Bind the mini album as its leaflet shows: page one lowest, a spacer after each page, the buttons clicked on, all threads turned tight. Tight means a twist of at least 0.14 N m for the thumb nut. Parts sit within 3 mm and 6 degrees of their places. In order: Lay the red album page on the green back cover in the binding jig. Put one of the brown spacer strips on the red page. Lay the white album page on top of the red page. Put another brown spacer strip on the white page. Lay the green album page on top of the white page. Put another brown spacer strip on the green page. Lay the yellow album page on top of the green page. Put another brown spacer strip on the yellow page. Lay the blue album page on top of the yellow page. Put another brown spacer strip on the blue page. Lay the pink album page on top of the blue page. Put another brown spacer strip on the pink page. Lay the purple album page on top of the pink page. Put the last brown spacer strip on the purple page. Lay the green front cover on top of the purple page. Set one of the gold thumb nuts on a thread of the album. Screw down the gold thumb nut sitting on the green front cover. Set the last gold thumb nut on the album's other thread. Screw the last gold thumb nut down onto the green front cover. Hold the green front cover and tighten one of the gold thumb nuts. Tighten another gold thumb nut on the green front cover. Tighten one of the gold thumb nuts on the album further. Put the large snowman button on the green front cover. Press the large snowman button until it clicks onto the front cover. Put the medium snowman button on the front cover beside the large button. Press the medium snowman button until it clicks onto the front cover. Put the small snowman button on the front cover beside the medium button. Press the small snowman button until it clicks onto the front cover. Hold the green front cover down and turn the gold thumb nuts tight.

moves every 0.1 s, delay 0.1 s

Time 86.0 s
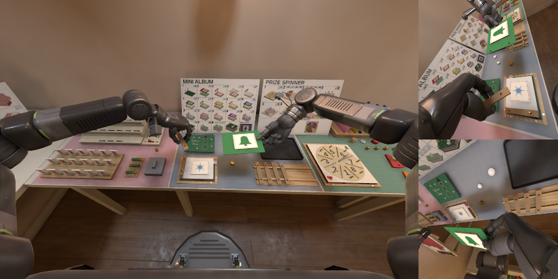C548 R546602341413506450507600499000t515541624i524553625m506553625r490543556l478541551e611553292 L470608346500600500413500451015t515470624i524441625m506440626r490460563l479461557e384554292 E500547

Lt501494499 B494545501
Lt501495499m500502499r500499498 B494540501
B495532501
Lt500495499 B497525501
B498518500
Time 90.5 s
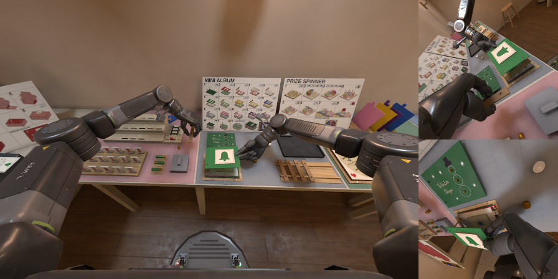C548 R529629341411507456506600502000t514540624i524553625m506553625r490543556l478542551e603568297 L477623368500600500400500503015t515471624i524441625m506440625r490459564l479461558e410567308 E500547

R500503499 Lt501490498i499505499
R500504499 Lt501491498r500500497l501499498
R499504499 Lt501493499i499504499l501499498
R499504499 Lt501495499i499503499m500503499r500499497l500499498
R499504499 Lt501496499m500502499r500499499
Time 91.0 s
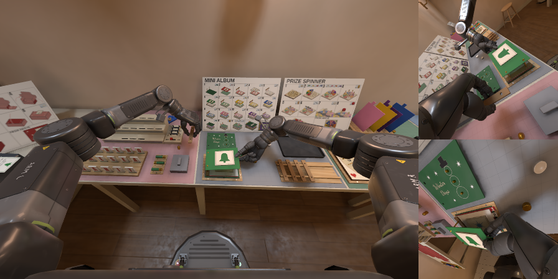C548 R529632341411507455507600502000t514540624i524553625m506553625r490543556l478542551e602569297 L477623368500600500400500503014t515470625i524441626m506440625r490459560l479460554e410567308 E500547

Li499502500l500500501
Lt500496499m500501500r500500502
Lt500497499r500501503l501501502
Li500502499l500501502
Lr500501502l500501502
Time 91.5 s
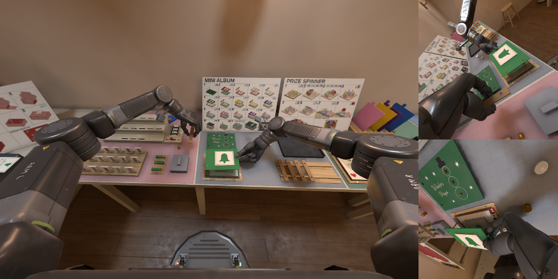C548 R529633341411507456507600502000t514540624i524553625m506553625r490543556l478542551e601570297 L476623368500600500400500503015t515471625i523441626m507440625r490459562l479460556e410567308 E500547

R499500499499500498500 Lt500497500r500500502l500500502
R499501499499500496500
R499501499499500495500
R499501498500500495500
R499501498500500495500
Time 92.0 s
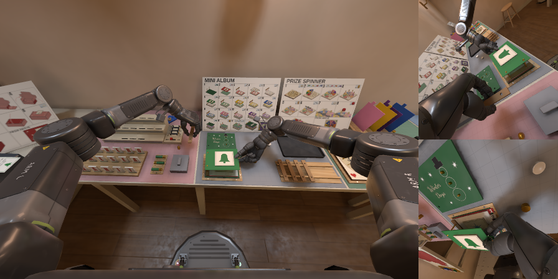C548 R529634341411511455512599500000t514540624i524553625m506553625r490543556l478542551e601569298 L476623368500600500400500503016t515471625i524441626m507440625r490459564l478460558e410567308 E500547

R500501499499500495500
R499502499499500495500
R499503499500500495500
R498504499500500496500 Lr500500501
R498504499500500496500 Lm500501500
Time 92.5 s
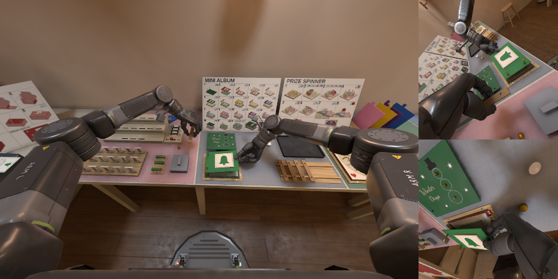C548 R529636341413519455522598499000t514540624i524553625m506553625r490543556l478542551e599567299 L477623368500600500400500503016t515471625i524441626m507440625r490459564l478460558e410567308 E500547

R499502499500500497500t501513495m500493497
R499500499 Ll500500501
Li500501500
R500499499
hold
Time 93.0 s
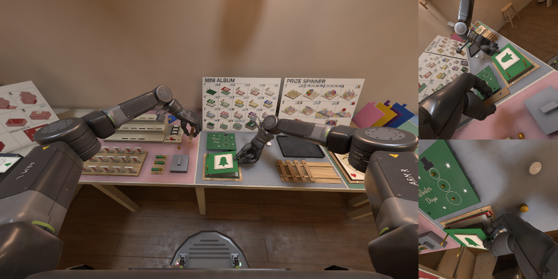C548 R528638341413522455525597499000t514540624i524553625m506553625r490543556l478542551e599567300 L477623368500600500400500503016t515471625i524441626m507440626r490459564l478460558e410567308 E500547

Rt501509497i499496498m500495498
Rt500502500i500499500m500499500
Rt500499500i500501500m500501500
Rt500499500i500501500m500502500
Rt500498499i500502499m500502499
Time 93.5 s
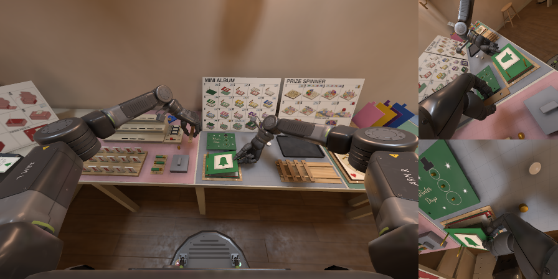C548 R528638341413522455524597499001t514539624i524555625m506555625r490543556l478542551e599567300 L477623368500600500400500503016t515471625i524441626m507440626r490459564l478460559e410567308 E500547

Rt500498500i500502500m500503500
Rt500497500i500503500
Rt500499500i500502500
hold
hold
R499499499501500499500
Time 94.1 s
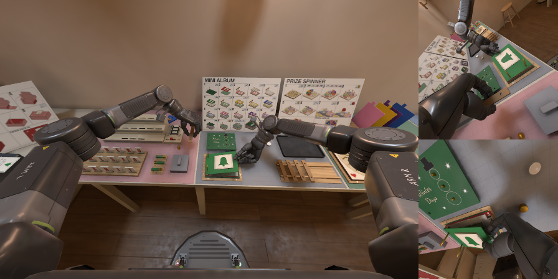C548 R528638341413522455524597499006t514536624i524558625m506558625r490543556l478542551e599567300 L476623368500600500400500503016t515471625i524441626m507440626r490459564l478460559e410567308 E500547

R499500499505499495500e500490502
R499500498508498491500
R498500498508498489500
R498501498508499489500
R498501498509498490500
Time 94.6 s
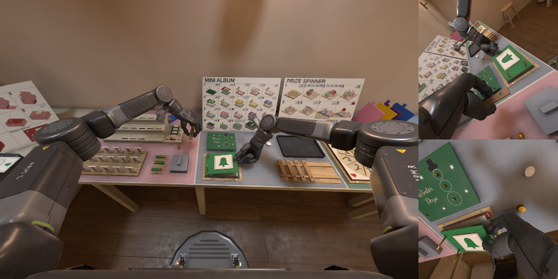C548 R528639341418537456537592510006t514537624i524558625m506558625r490543556l478542551e599560301 L477623368500600500400500503016t515471625i524441626m507440626r490459564l478460559e410567308 E500547

R498501497509498490500
R498501497509498489500
R498501498509498489500
R497501498509498490500
R499501498508499491500i500499500
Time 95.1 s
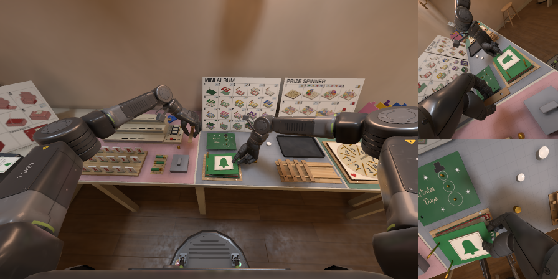C548 R528641340429559462553580526007t514536624i524558625m506558625r490543556l478542551e597552303 L476623368500600500400500503016t515471625i524441626m507440626r490459564l478460559e410567308 E500547

R505499499e497491502
R510498501501500498500i499498500
R512497502t500501500i499498500m500499499
R512493502
R513484502
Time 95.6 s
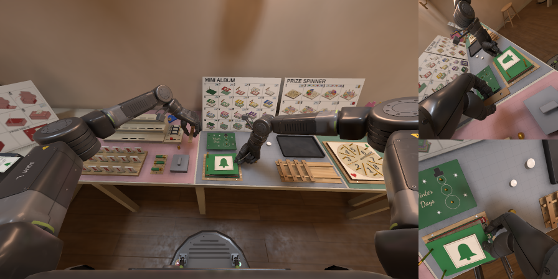C548 R532641341434566465558575531006t514536624i523557625m506558625r490543556l478542551e599549301 L477623368500600500400500503016t515471625i524441626m507440626r490459564l478460559e410567308 E500547

R514477502502497499500i500501500m500501500 L502499495
R513474501506491497500 L509499485500500501500
R510476500510485495500 L516500475
R506483498515477493500t500499500r500499502l500500503 L519500471500500501500e492495497
R503490495518472492500t501499500r500498506l500499504e507493494 L519500471500500501500e494494498
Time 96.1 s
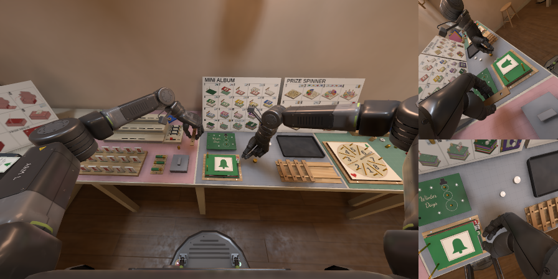C548 R539630342444573462555568549007t514536624i523558625m506558625r490543556l478542551e603542297 L481623361499600500400499503016t515471625i524441626m507440626r490459564l478460559e407566307 E500547

R501494495520471492500i500501500m500501500r500498504l501497506 L519500472500500501500
R501495495520471491500t501499500r500498506l501498503 L519501471
R501494494520472491500r500499505l500500502e511502491 L518501471500500501500
R501494493520472491500l500500502 L517502472
R501495493520471491500 L516504476500501501500
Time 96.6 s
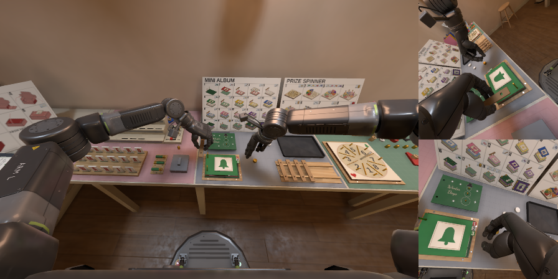C548 R541628340474591469529538588009t515535624i523559625m506559625r490540563l478540556e607541294 L491624347497600500400497503016t515471625i524441626m507440626r490459564l478460559e405565306 E500547

R501495493520471491500r500500501 L512507482
R501496493520471492500r500500501l501500501e518512485 L506512490
R501496494517475493500e517514484 L502513496e502506500
R501498496510486496500
Rl500499501 L499500500
